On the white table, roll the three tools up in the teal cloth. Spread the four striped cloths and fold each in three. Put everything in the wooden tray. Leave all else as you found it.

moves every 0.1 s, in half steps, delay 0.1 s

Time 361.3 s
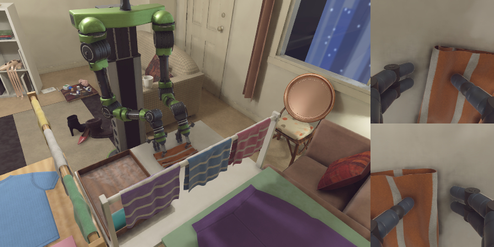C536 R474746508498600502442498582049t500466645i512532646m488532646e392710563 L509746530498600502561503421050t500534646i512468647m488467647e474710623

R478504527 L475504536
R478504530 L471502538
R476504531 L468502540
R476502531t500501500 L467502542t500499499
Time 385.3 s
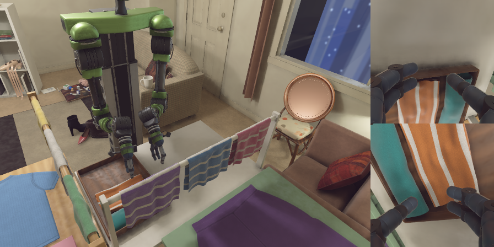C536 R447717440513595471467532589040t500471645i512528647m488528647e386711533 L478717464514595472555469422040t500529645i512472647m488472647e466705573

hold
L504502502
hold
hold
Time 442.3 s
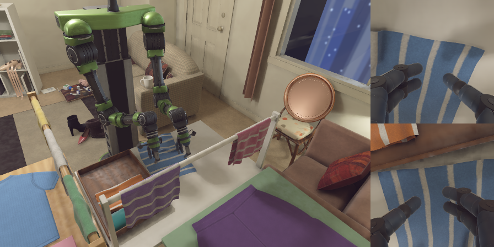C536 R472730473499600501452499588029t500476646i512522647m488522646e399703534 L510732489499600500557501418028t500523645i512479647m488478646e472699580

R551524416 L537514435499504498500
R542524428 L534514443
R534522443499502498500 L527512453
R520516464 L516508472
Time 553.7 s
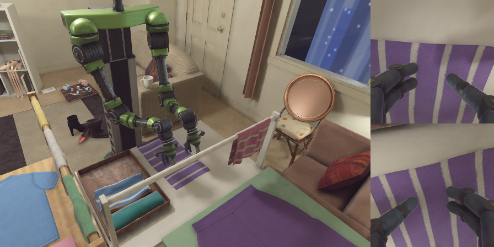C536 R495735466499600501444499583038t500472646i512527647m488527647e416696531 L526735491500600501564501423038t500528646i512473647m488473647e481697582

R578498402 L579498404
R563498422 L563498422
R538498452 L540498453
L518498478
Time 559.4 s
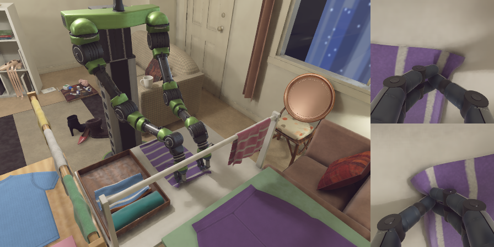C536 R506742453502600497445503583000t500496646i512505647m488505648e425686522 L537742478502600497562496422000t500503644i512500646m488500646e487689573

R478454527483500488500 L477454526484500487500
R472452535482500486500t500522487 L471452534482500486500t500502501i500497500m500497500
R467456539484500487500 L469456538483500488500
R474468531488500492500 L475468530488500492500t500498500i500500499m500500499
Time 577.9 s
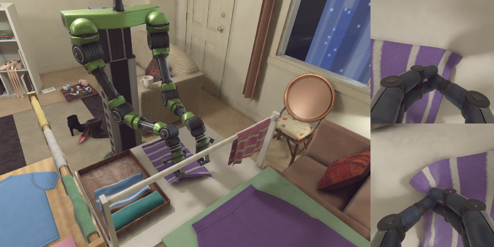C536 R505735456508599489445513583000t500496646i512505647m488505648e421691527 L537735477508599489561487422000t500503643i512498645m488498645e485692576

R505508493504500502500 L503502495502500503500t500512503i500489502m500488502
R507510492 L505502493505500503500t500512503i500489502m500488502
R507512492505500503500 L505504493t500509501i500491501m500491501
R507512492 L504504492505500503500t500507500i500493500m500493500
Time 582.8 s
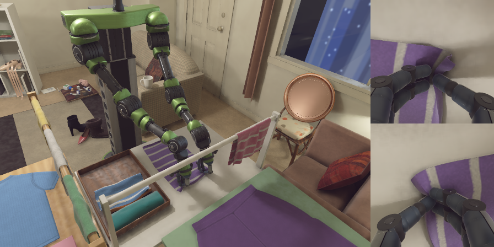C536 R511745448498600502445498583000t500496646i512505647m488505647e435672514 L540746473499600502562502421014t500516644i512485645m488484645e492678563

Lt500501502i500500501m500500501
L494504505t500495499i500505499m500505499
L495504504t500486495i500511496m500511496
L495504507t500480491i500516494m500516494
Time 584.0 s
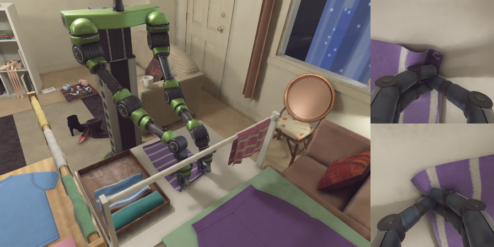C536 R511745448498600502445498583000t500496646i512505647m488505647e435672514 L538746474499600502562502421000t500502641i512497644m488497644e491681565

Lt500490495i500509496m500509496
Lt500489495
Lm500510496
Li500510495
Lt500489494
hold
Lt500488494
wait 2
R498498501499500498500 L497498502i500511495m500511494
R497494502498500497500 L498492504496500498500
R495486504493500495500 L497482505493500495500
R492480506492500493500 L496472508492500493500m500511495
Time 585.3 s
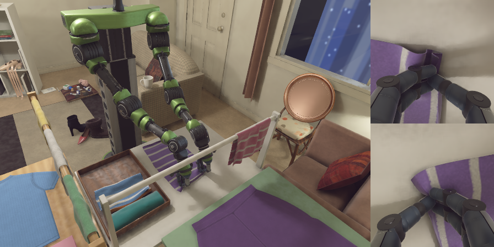C536 R511745448499600501445499583000t500496646i512505647m488505647e433674515 L538746474499600501562501421000t500502642i512497644m488497644e490683567

R490472510488500492500 L493464511488500492500
R488470514488500492500 L490464513488500492500
R492476512 L493474511
R493486508 L495484507
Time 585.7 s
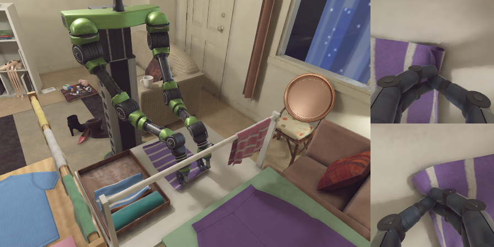C536 R510740449504600495445506583000t500496646i512505647m488505647e428682520 L537740476504600495562494422000t500502642i512497644m488497644e487688572

R497496502
hold
hold
hold
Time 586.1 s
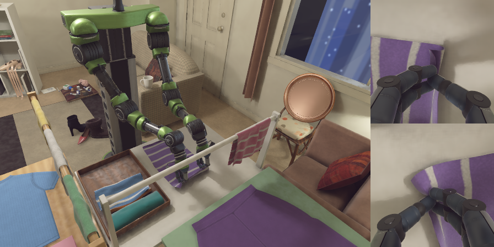C536 R509739450504600494445507583000t500496646i512505647m488505647e428683520 L537739476504600494562493422000t500502642i512497644m488497644e487689572

R490484513493500495500 L492484512493500495500
R481468525488500492500 L483468521488500492500
R471456538484500487500 L475456533484500487500
R466452545482500486500 L470454539482500486500
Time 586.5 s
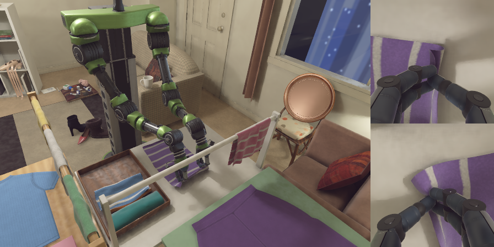C536 R508737452507599491445512583000t500496646i512505647m488505647e423689525 L536736478507599491561488422000t500502642i512497644m488497644e484693577

R462460548482502486500 L466460545480500485500i500511495
R460468550480502485500 L465470546480500485500
R457476555480500485500 L462476548480500485500t500488494
R455482559480500485500 L459482551482500486500
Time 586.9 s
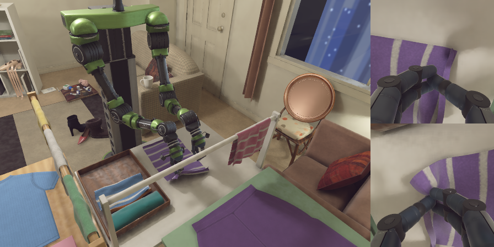C536 R502730459515597480447525581000t500496646i512505647m488505647e413698534 L531730484515597480560475424000t500502641i512497644m488497644e478701588

R453488560480500485500 L458488554482498486500
R453496560482500486500 L458496554482500486500t500488493i500512494m500511494
R453506560482500486500 L458506554480500485500
R455514559482500486500 L460514552482500486500t500493497i500507497m500507497
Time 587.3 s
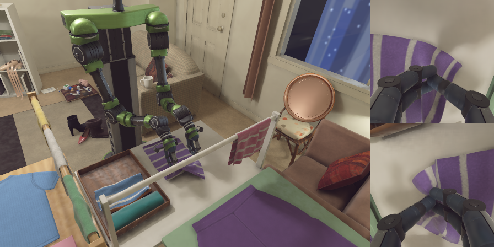C536 R495728468523593470450538578000t500496646i512505647m488505647e401706544 L525728492523593470558463427000t500501642i512497644m488497644e471707601

R467516542 L470514539487500490500t500499500i500502500m500502500
R481510525 Lt500505502i500497501m500497501
Li500498501m500498501
hold
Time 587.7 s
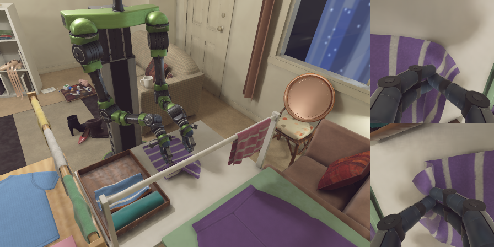C536 R490729474528589464452545575000t500496645i512505647m488505647e393708550 L520729498528589464555454430000t500504643i512496646m488495646e468709610

hold
Lt500500501i500501500m500501500
Lt500492497i500507497m500507497
Lt500485492i500513494m500513494
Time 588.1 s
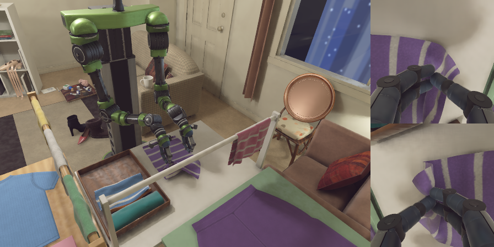C536 R490729474527589464452545575000t500496645i512505647m488505647e393708550 L520729497528589464555454430000t500506644i512495646m488495646e468709610

R500502500 L502500499t500486493
R507502492504500502500 L507498492504500502500t500494497i500505497m500505497
R514500482507500505500 L515494480508500507500t500498499i500502499m500502499
R524500469513500510500 L525490467513500510500t500502500i500499500m500499500
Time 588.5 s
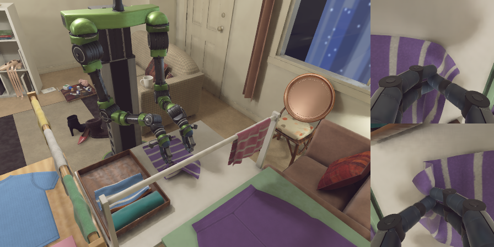C536 R491729474527590465451544575000t500496645i512505647m488505647e395708548 L521729497527589465555455430000t500503643i512497645m488497645e469709608

R530500458518500514500 L535490457518500514500t500507502i500494501m500494501
R537500450520500515500 L538492452520500515500t500512502i500489501m500489501
R539498449521500514500 L540494450521500517500t500510502i500491501m500491501
R539502449520500515500 L540498450520500515500t500509501i500491501m500491501
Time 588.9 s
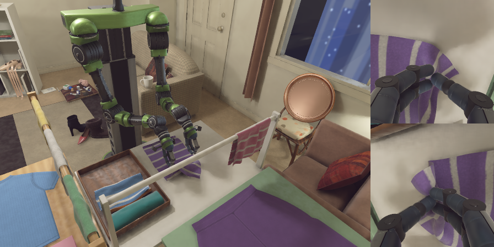C536 R496730467520594473449533579000t500496645i512505647m488505647e406703540 L526728490520594473558466426005t500512644i512490646m488490646e475704595

R537506450518500514500 L540502450518500514500t500506501i500494501
R537516450517500512500 L540512450517500512500i500495500m500495500
R537526447517500512500 L540518450517500512500t500504500i500496500m500496500
R537532450517500512500 L537524453516500513500
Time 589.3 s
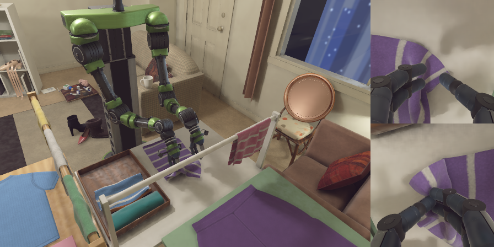C536 R502731459513598483447521582000t500496646i512505647m488505647e416695531 L533729482513598483561479423019t500519646i512482647m488482647e482697581

R535534454517500512500 L532526457516500513500t500504500i500496500m500496500
R527532460514500512500 L525526464514500512500
R524528466513500510500 L522526470513500510500t500503500i500497500m500497500
R522526470511500507500 L519524475512500508500i500498500m500498500
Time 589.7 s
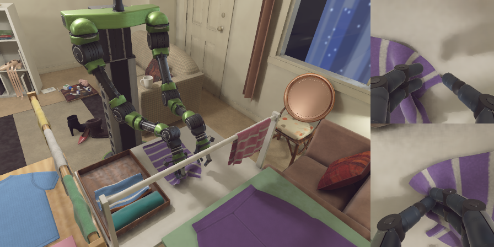C536 R507737452506600493445509583000t500496646i512505647m488505647e426685522 L538733476506600492562491422027t500523645i512478647m488479647e488688571

R520526474511500507500 L517524479511500507500t500503500i500497500m500497500
R519526475511500507500 L512526483511500507500t500502500
R515526480511500507500 L510526487508500507500t500502500i500498500m500498500
R510520484508500507500 L505522491507500505500
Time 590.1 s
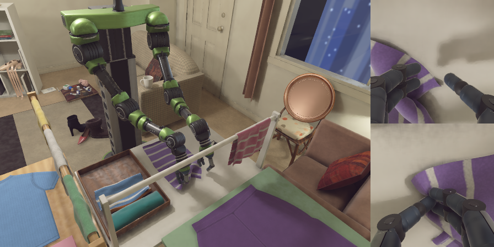C536 R511741447501600499445502584000t500496646i512505647m488505647e433674515 L540737472501600499562499422033t500526645i512476647m488476647e492680565

R507516492505500503500 L505516496505500503500m500499500
L502508499
L500504500501500502500
hold
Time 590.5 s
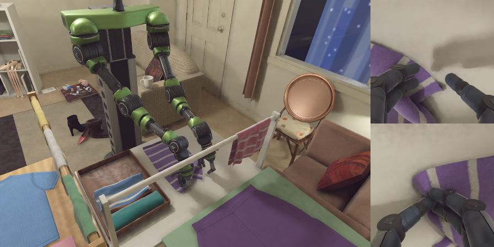C536 R512743446499600502445498584000t500496646i512505647m488505647e437667512 L541740471499600502562502422035t500527646i512475647m488475647e493677562

hold
hold
hold
L490502500498500497500
L481504495492502493500
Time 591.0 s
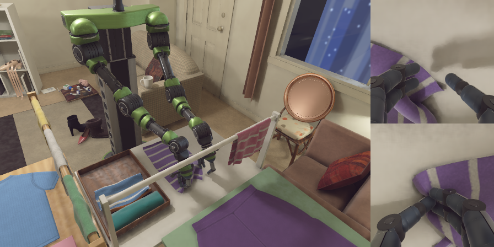C536 R512743446499600502445498584000t500496646i512505647m488505647e437667512 L541740471498600502562502422035t500527646i512475647m488475647e493677562

L468508492486504488500
L463510489480504485500
L467514490479504483500
L474516493482504486500
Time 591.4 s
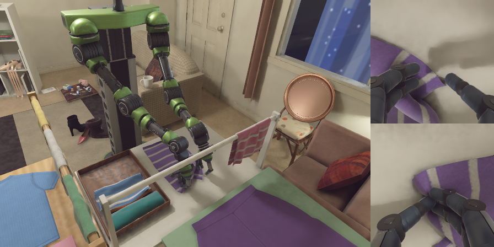C536 R512743446499600502445498584000t500496646i512505647m488505647e437667512 L538740470503600496561495421035t500527646i512475647m488475647e489682565

L482518496487504490500
L489522499491502495500
L494520499495498497500
L498516501496494498500
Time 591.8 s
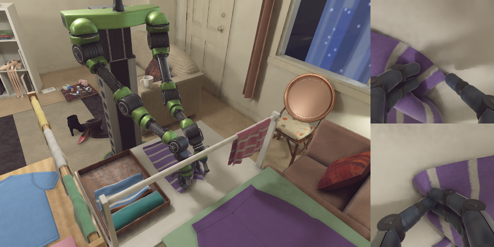C536 R512743446499600502445498584000t500496646i512505647m488505647e437667512 L535743468510599487558484420035t500527646i512475647m488475647e485687570

L507508505497490500500
L515504509497484502500
L526502513497478502500
L531502514498474504500
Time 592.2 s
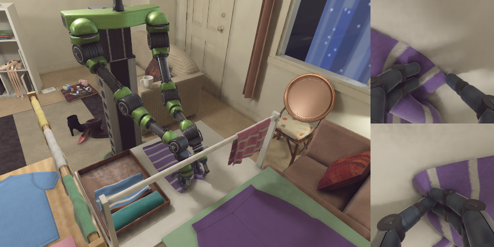C536 R512743446499600502445498584000t500496646i512505647m488505647e437667512 L535745469511598486562482424035t500527646i512475647m488475647e485688570

L535502515498472504500
L539502517498470504500i500499500
L541502519497468502500
L541500519495468504500
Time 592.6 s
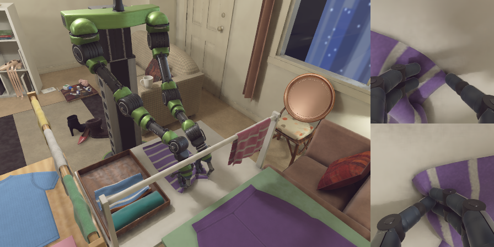C536 R512743446499600502445498584000t500496646i512505647m488505647e437667512 L541745471510599486575483436034t500527646i512476646m488475647e488686569

L535500515495468504500
L527500512497470505500
L518498506500478503500
L510492503502488503500i500499500
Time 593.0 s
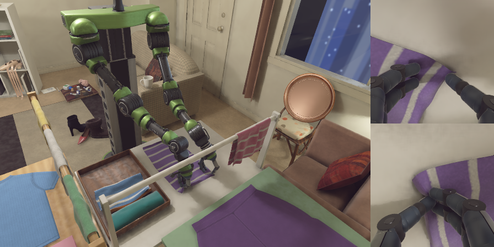C536 R512743446499600502445498584000t500496646i512505647m488505647e437667512 L547745473510599486585484450035t500527646i512475646m488475647e490684568

L503484500504496502500i500499500
L499478498505504503500
L496478498508514504500
L495482497511524507500i500501500
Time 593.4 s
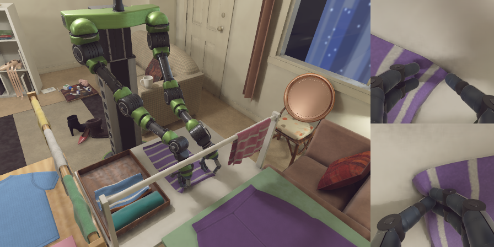C536 R512743446499600502445498584000t500496646i512505647m488505647e437667512 L548743473509599489586487452035t500527646i512474647m488475647e491682566

L492484493513532507500
L488488492515534509500
L484490490515536509500
L481492489513536507500
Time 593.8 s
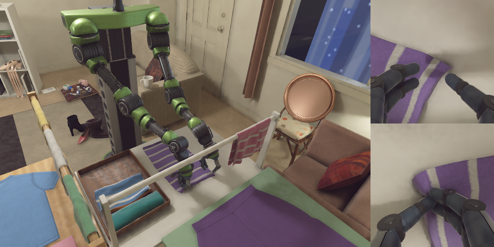C536 R512743446499600502445498584000t500496646i512505647m488505647e437667512 L546740472503600495578494437035t500527646i512475646m488475647e493678564

L481494489511530507500
L483496491509524505500
hold
hold
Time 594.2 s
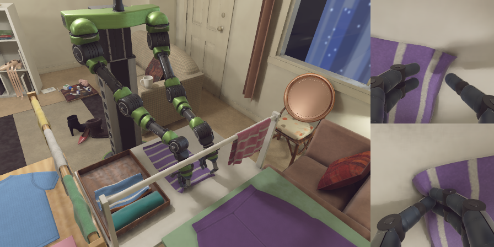C536 R512743446499600502445498584000t500496646i512505647m488505647e437667512 L544739471499600501566501425035t500527646i512475646m488475647e494674561

hold
hold
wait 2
L497508505500502500500
L493514508500504500500
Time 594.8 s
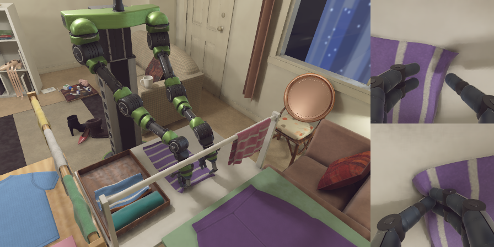C536 R512743446499600502445498584000t500496646i512505647m488505647e437667512 L543739470499600502565502424035t500527646i512475646m488475647e494674560

L492522512500506500500
L492526512500506500500
L492526509
L495524507
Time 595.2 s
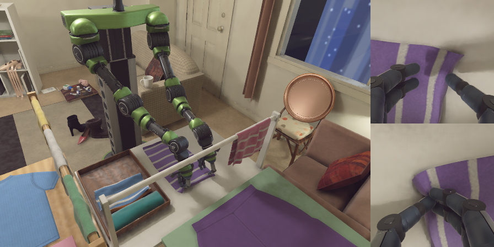C536 R512743446499600502445498584000t500496646i512505647m488505647e437667512 L542743472499600502563502422035t500527646i512475646m488475647e494676562

L497520502
L498518501
L498512501
hold
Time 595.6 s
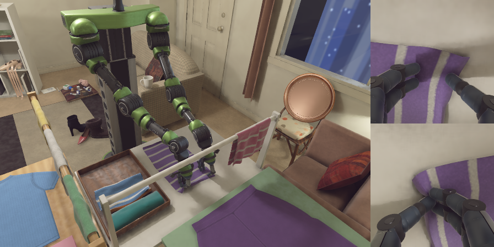C536 R512743446499600502445498584000t500496646i512505647m488505647e437667512 L542746472499600502562503422035t500527645i512475646m488475647e494676562

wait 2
Lt500495500i500505500m500506500
hold
Lt500495500i500505500m500506500
Lt500495500i500505500m500506500
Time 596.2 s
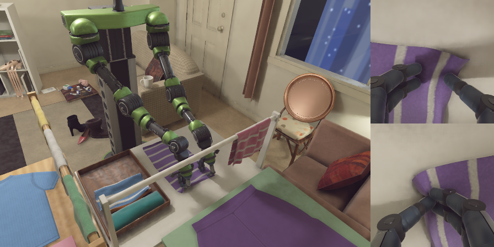C536 R512743446499600502445498584000t500496646i512505647m488505647e437667512 L542746472499600502562502422027t500523645i512479647m488479647e494676562

Lt500495500i500505500m500506500
Lt500495500i500505500m500506500
Lt500496500i500505500m500506499
Lt500496500i500505500m500506499
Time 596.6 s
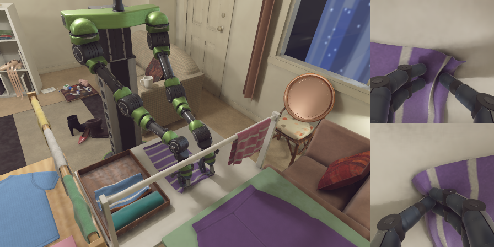C536 R512743446499600502445498584000t500496646i512505647m488505647e437667512 L542746472499600502562502422015t500517645i512485647m488485647e494676562

Lt500496500i500505500m500506500
Lt500496500i500505500m500505500
Lt500496500i500505500m500505500
Lt500496500i500505500m500505500
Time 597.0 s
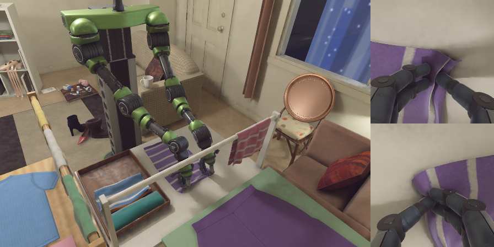C536 R512743446499600502445498584000t500496646i512505647m488505647e437667512 L542746472499600502562503422005t500512645i512490647m488491647e494676562

Lt500496500i500505500m500505500
Lt500496500i500506500m500505500
Lt500495500i500506500m500506500
Lt500494500i500507499
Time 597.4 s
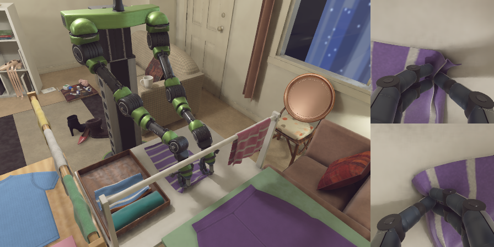C536 R512743446499600502445498584000t500496646i512505647m488505647e437667512 L542746472499600502562503422000t500510646i512494648m488495648e494676562

Lt500496498i500504498m500505498
Lt500491496i500508496m500509496
Lt500488494i500510495m500511495
Lt500488495i500510496
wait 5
L500500503497502500500
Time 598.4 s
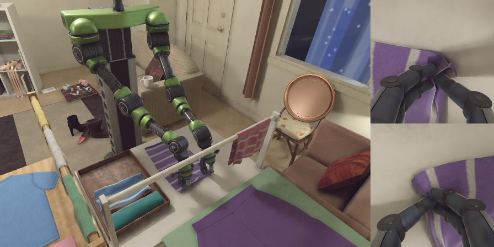C536 R512743446499600502445498584000t500496646i512505647m488505647e437667512 L542746472499600502562503422000t500509646i512496647m488496648e494676562

R497498502496500498500 L498494504496502498500
R495494504493500495500 L497486505493500495500
R493488508491500495500 L495476507492500493500
R492480512488500492500 L492466509488500492500
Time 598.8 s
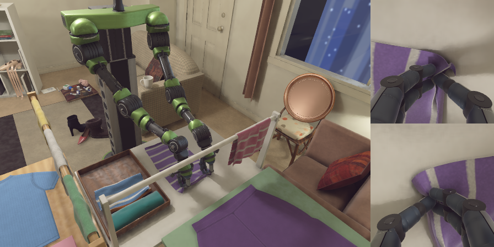C536 R512743446501600499445501584000t500496646i512505647m488505647e434672514 L542744472501600499562499422000t500509646i512496648m488497648e492680564

R487474516487500490500 L490460513487500490500
R480466523486500488500 L485456520484500490500
R475458530483500488500 L480454526483500488500
R470454539482500486500 L475454533482500486500
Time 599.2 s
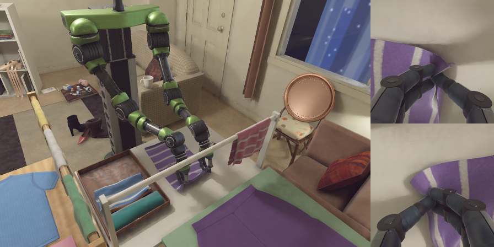C536 R510738449507599492445511583000t500496645i512505647m488505647e427684521 L540737475506599491562489422000t500509646i512496648m488497648e488688572

R466456545482500486500 L471458538482500486500
R461462551482500486500 L468464540482500486500
R460470552482500486500 L468470543482500486500
R458478556482500486500 L466478545482500484500
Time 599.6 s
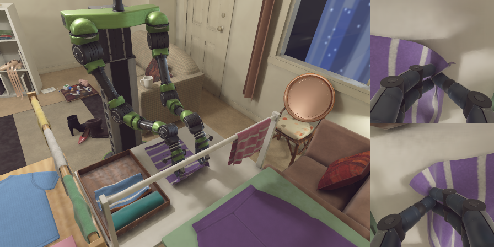C536 R504731456514597481447524581000t500496645i512505647m488505647e417695530 L535731480514597481560477424000t500509646i512496647m488497648e482697582

R456484558480500485500 L465482549480500485500
R456490560480500485500 L462488548480500485500
R454496562480500485500 L463496550482500486500
R454506562482500486500 L463506550482500486500
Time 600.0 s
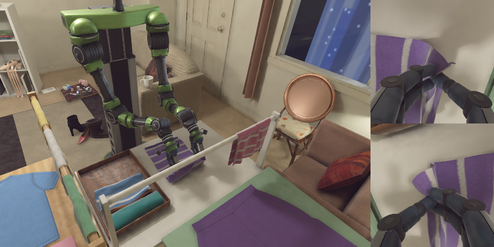C536 R497728465522593471449537578000t500496645i512505647m488505647e405704541 L530728488522593471558463427000t500509646i512496647m488497648e475704595

R455516559482500486500 L465516549482500486500
R456524558482500486500 L463524547482500486500
R458528556483500488500 L465528546483500485500
R459530555486500488500 L466530545484500487500
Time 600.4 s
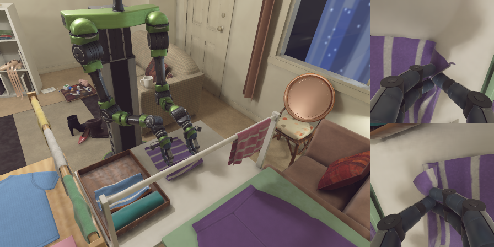C536 R490731474529588462452548574000t500496645i512504647m488505647e392709550 L525731495529588462555452431000t500509646i512496647m488497648e469709608

R463530550487500490500 L470530542487500490500
R465530546491500492500 L471530538489500493500
R467530542492500493500 L473532534492500493500
R470530536493500495500 L477530529493500495500
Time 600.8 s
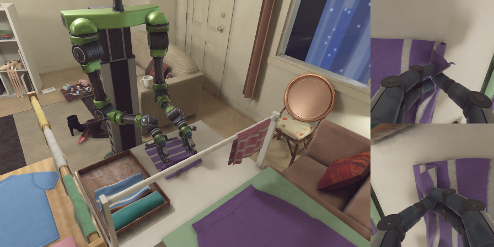C536 R485735481533584457455554571000t500497645i512504647m488505647e382711557 L520735501533584456552445435000t500509646i512496647m488497648e465711618

R476530531495500497500 L480530526495500497500
R480528526496500498500 L483528521
R485526522 L486526518
R486524518 L488524514
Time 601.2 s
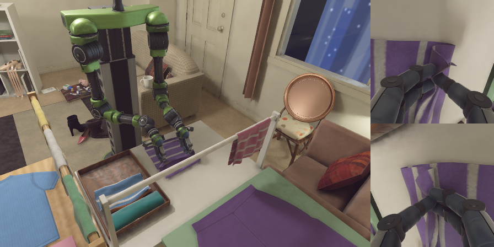C536 R481740485535582455456557569000t500497645i512504647m488505647e376711560 L517740504534582455551443436000t500509646i512496647m488497648e463711623

R488522514 L490522513
R492518512 L493520511
R493516508 L495514507
hold
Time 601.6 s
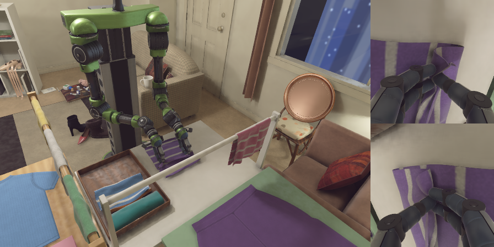C536 R480742487535582455456557569000t500497645i512504647m488505647e374711561 L516743506534582455551443436000t500509646i512496647m488497648e462711625

L498504501
hold
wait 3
R498500501501500502500t500520489i500484492m500482491 Lt500489495i500508496m500509496
R500500500504500502500t500512493i500490495m500488494 L500500500504500502500t500493497i500504497m500504497
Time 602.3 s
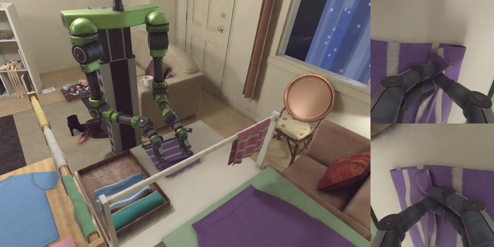C536 R480743487535582455456557569000t500497645i512504647m488505648e374711561 L516743506534582455551443436000t500509646i512496647m488497648e462711625

R500500500507500505500t500497499i500503499m500501498 L500500500508500504500t500501499i500495499m500495499
R500500500511500507500t500495500i500503500m500502499 L500500500512500508500t500500499i500496499
R500500500513500510500t500487500i500511500m500510499 L500500500513500510500t500508500i500489500m500489499
R500498500514500512500t500492501i500506500m500505500 L500500500514500512500t500504500i500495500m500494500
